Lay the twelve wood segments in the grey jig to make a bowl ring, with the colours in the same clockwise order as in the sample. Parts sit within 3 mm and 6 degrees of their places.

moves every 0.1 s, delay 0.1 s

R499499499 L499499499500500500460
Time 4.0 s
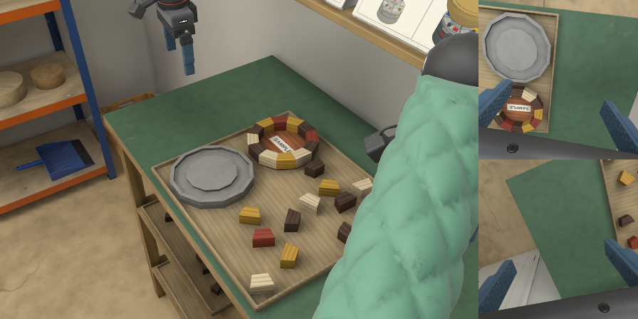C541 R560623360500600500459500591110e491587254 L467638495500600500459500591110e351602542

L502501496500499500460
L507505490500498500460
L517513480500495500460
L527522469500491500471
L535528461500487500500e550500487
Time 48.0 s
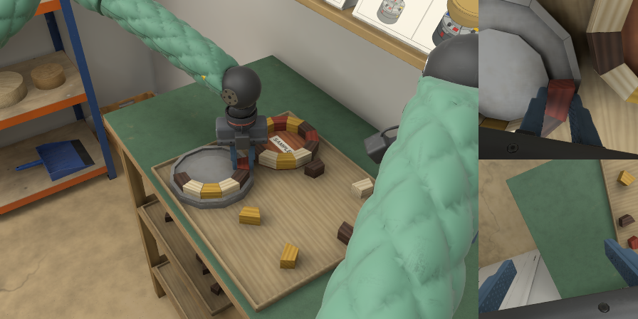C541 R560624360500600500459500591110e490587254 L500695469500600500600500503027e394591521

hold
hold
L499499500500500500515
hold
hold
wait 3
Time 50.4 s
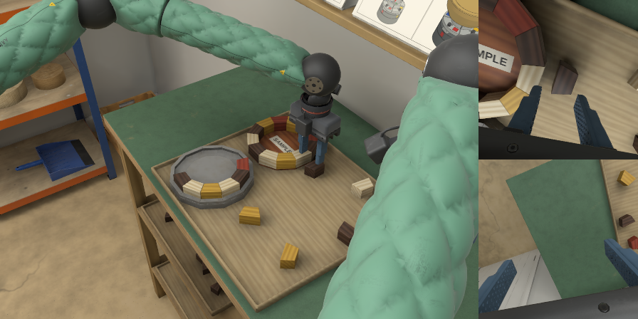C541 R560624360500600500459500591110e490587254 L542690471499600500561501421042e422606503

L502499501500502499500
hold
hold
L499506500
L499514500
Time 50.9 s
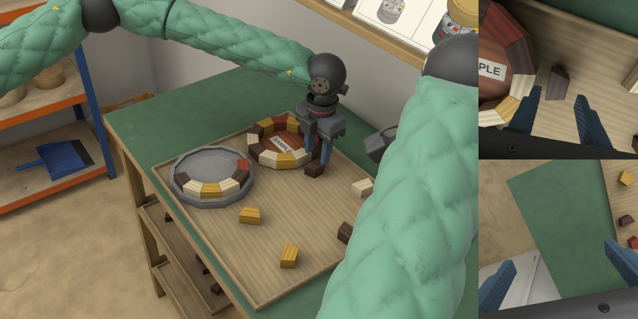C541 R560623360500600500459500591110e490587254 L543690471500600500559500420042e422606503

L498518501
L498516501
L498513501
L498509500
L499503500
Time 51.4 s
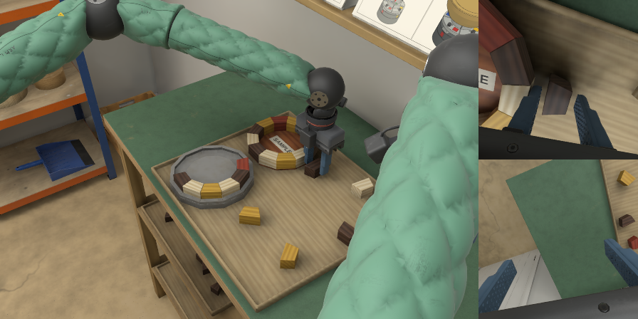C541 R560624360500600500459500591110e490587254 L543699471500600500559500420042e424611503

hold
hold
hold
L498498501500500500460
L498498501500500500460
L498498500500500500460
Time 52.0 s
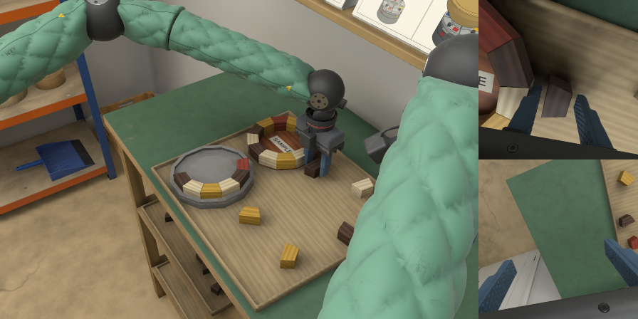C541 R560624360500600500459500591110e490587254 L543699471500600500559500420031e424611503

L499499500500500499469
L499499500
hold
L498495501
L498487500
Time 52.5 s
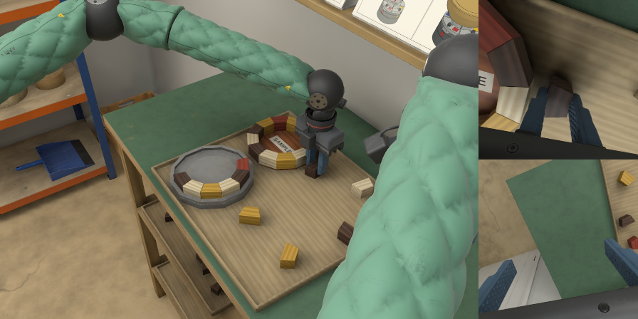C541 R560624360500600500459500591110e490587254 L543699471500600500559500420027e423611503

L496476501500502500500
L492469501500507500500
L481471503500516500500
L469480504500528500500e483496515
L461488507500537500500e477500521
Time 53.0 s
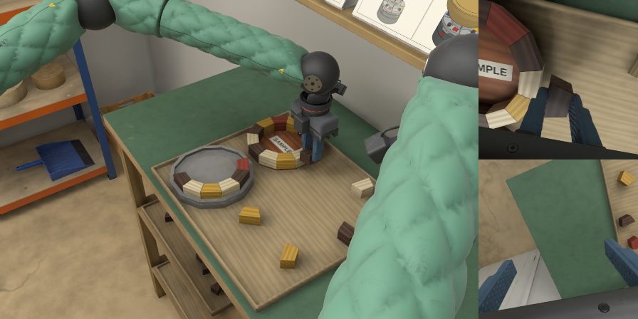C541 R560624360500600500459500591110e490587254 L536687472501600500540500408027e416604508

L461494507499540501500e478504520
L463495506499541501500
L465496504500541501500
L465497504500541500500
L463497505500541500500
